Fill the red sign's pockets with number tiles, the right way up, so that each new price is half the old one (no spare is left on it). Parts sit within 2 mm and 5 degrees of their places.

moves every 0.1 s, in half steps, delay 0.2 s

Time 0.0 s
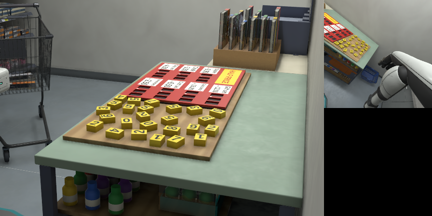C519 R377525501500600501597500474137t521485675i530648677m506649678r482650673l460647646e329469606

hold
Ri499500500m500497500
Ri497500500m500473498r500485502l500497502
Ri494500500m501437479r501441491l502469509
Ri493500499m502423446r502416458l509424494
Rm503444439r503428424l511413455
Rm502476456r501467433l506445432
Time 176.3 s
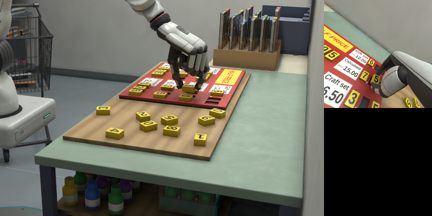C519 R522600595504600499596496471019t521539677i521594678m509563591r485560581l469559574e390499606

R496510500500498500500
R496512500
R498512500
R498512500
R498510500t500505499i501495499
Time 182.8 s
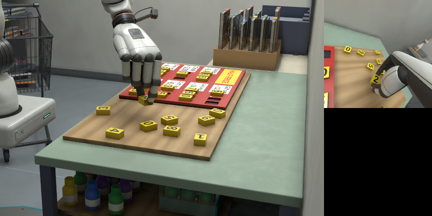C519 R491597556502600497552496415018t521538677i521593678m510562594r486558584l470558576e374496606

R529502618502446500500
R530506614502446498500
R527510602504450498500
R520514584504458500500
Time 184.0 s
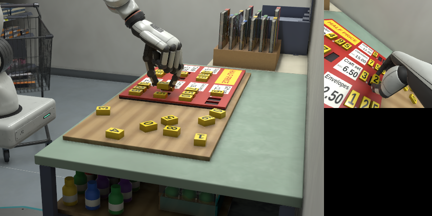C519 R503600601503600498595497470019t521538677i521593678m510564592r486559582l469559574e372496608

R498514498500498500500
R500514498
R500510500
R498508500t500504499i501495499
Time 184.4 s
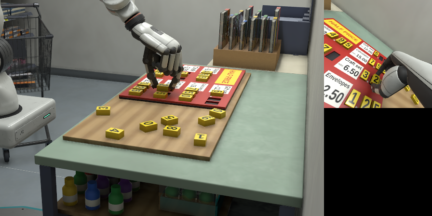C519 R503602601503600499596497472019t521538677i521593678m510564592r486559582l469559574e373496608

R498504500t500501500i500498500
R498502498t500499500i500501500
Rt500499500i500501500
Rt500498500i500502500
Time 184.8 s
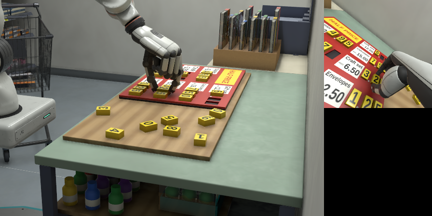C519 R503604601503600499596497472020t521538677i521594678m510564592r486559582l469559574e374496608

Rt500498500i500503500
Rt500495500i500506500m500499502r500499502l500499502
Rt500496500m500499507r500498506l501498505
Rm499500508r500499506l500499505
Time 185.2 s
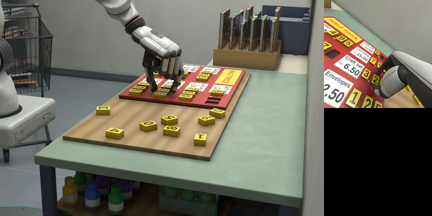C519 R503605601503600499596497472023t521536677i521596678m510564592r486559582l469559574e374496608

Rm499500509r500499504l500500504
R498494500m500498505r500500503l500500504
R498488500m500499505r500500503l500500502
R498478500m500500503r500500503l501500502
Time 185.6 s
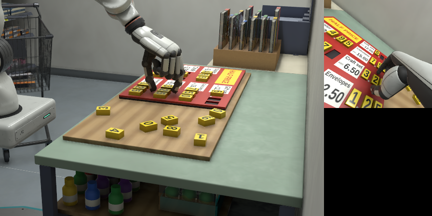C519 R503605601503600499596497472029t521532677i521601678m509563600r486558588l469557579e374496608

R498472496t501504500i500496500r500500504l501498503
R497466482500504500500i500496499
R493468461500510500500t501507499i501492499m500500497r500500498l501499499
R489474429500520500500t500500499i500499500m500500501r500500501l501500501
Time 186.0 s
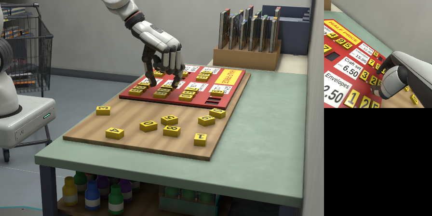C519 R503601600503600499596497472028t521532677i521601678m509562605r486557592l469557583e373496608

R485482401500526500500t500502499i500497499m499500500r500500499l501500500
R482490382500532500500t499499500i499500500m500500503r500500502l500500502
R481496376498534500500t500501500i500497499m500500501l500500499
R481502374498534500500t500504500i500495500m500500496r500501496l500501497
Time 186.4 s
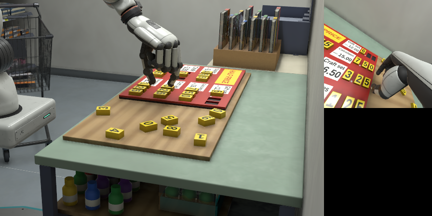C519 R501595583503600499590497457021t522537676i522596677m509561604r486557593l470555584e370496607

R481506374498534500500m500499495r500500496l501501496
R481510372498536502500m500500495r500500496l501501496
R483512374496534502500t500497501i499504501m500500503r500500503l500500502
R484514389496530500500m500500503r500500503
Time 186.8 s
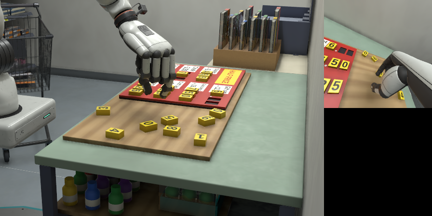C519 R497596556503600499576497435015t522540676i522592677m509561601r486557590l470556581e373496606

R485516407496526500500m500500503
R491516437496518500500m500501503r500500502l500499502
R495514464496510500500l501499501
R497508484
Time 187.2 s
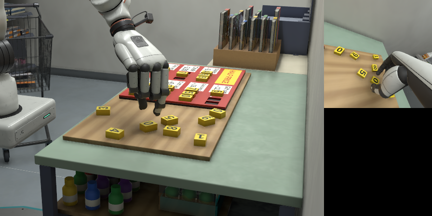C519 R494599534502600499561498421020t521537677i521596678m509561603r486557592l469556583e381497601

R496502496498502500500
hold
hold
R500508500
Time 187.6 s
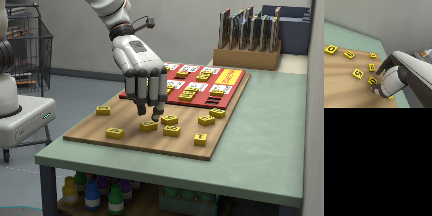C519 R493601531503600498559497419021t521537677i521596678m509562605r486557594l470555584e383498600

R500516502
R498522502
R498520500t500503500i500497500
R498518500t500504499i500495499m500500499r500500499
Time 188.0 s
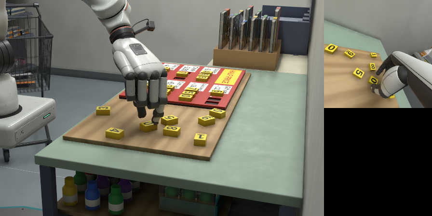C519 R493603531502600497559496419021t521537677i521597678m509562605r486557594l470555584e383498599

R498514500t500503500i500496500m499500500r499500500
R498508500t500505500i500494500
R498504500t500503500m500500501r500500501
Rt499504500i500494500
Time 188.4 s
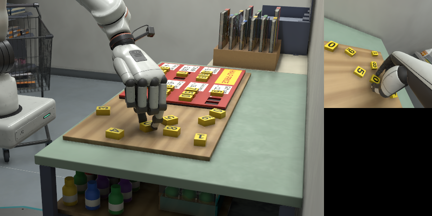C519 R493607531502600497559496419016t522540676i522593678m509561605r486557593l470555584e385498599

Rt500499500i500498499
Rt500503499i501495498m500500499r500500499l500500499
Rt501506499i501493498m500499495r500500496l501500496
hold
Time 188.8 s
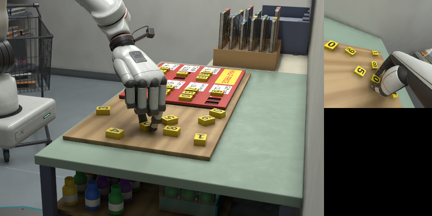C519 R493607531503600497559496419012t521542677i522589678m509561606r486557594l470555584e385498599

R498490500m500500495r500500496l501501496
R498482500t501506498m500500495r500500496l501501496
R500470500r500500496
R502464502500502502500m500500496r500501496l500501497
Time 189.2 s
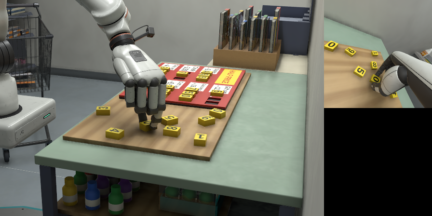C519 R493606531503600497559496419011t522543677i522588678m509561600r486557589l470556580e385498599

R509462513500506500500m500500496r500501496l500501497
R524464528500514500500
R544470551500526500500t500506499m500501497r499501497l500501498
R565480571500538502500
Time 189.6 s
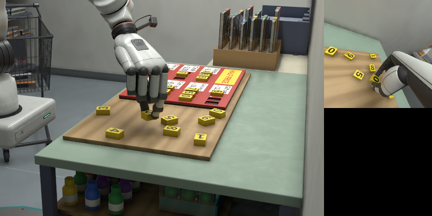C519 R494600532502600497557496418011t522543676i522588678m509561596r486557585l470557576e383498600

R576490584500546502500m500502498r499502498l500501499
R582496590500550500500
R582502590500550500500
R582506590502550500500
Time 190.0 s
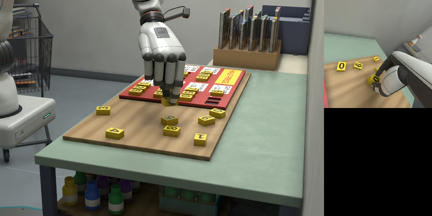C519 R509595548501600496529496404012t522543676i522588678m510563592r486559582l469558574e394501601

R576508584502546502500
R569508577502540502500
R563510571502534500500
R557514564502530500500
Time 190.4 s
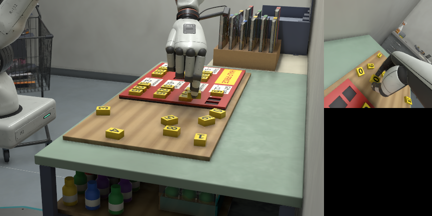C519 R526596566500600496493496400012t522543676i522588678m510564592r486559582l469559574e418512605

R546516552502524500500
R532518534502514500500
R517514517502506500500
R506508506
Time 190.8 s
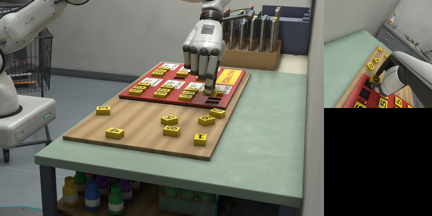C519 R537598579499600496473496404012t522543676i522588678m510564592r486559582l469559574e437530610

hold
hold
R498498498500500498500
hold
